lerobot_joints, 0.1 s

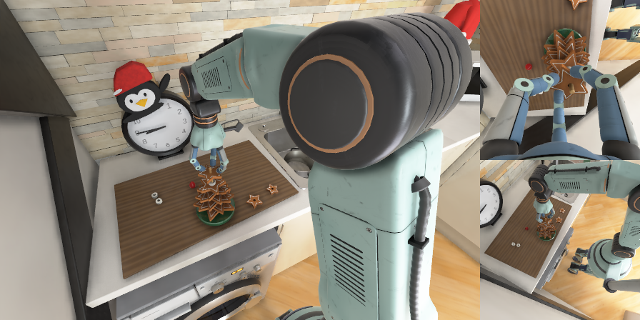R joints -4 11 94 0 68 -139, 462 35 1121, -1 1 -100, -80 60 1, 28, tips 0 -10 146, 25 12 149, -26 12 149. Torso joints 282. Base. Camera 45 169 1539, 64 -36 -68, -49 -87 0
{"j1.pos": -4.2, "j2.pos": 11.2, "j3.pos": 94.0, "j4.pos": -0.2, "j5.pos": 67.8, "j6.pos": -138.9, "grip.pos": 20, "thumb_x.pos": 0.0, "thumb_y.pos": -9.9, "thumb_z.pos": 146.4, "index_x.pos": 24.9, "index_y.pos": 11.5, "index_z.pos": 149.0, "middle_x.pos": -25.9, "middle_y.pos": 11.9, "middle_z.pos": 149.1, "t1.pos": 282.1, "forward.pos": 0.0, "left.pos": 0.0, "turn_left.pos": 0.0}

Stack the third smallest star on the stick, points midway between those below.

{"j1.pos": -4.2, "j2.pos": 12.2, "j3.pos": 96.5, "j4.pos": -0.2, "j5.pos": 64.3, "j6.pos": -139.0, "grip.pos": 9, "thumb_x.pos": 0.0, "thumb_y.pos": -9.3, "thumb_z.pos": 146.3, "index_x.pos": 14.1, "index_y.pos": 9.6, "index_z.pos": 146.0, "middle_x.pos": -16.1, "middle_y.pos": 9.4, "middle_z.pos": 147.0, "t1.pos": 282.1, "forward.pos": 0.2, "left.pos": -0.1, "turn_left.pos": 0.0}
